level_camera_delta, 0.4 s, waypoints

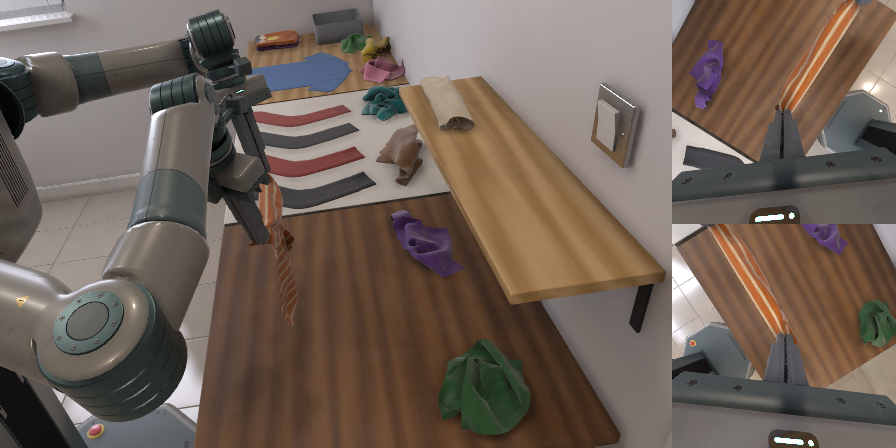R -181 495 719, 15 96 23, 83 0 -56, 2. L -202 494 944, 19 96 -19, -70 0 -72, 2. Base. Camera 1528, -6 56 82, 99 11 0

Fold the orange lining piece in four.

R500490500499500500498 L500490500501500501498 B500500500
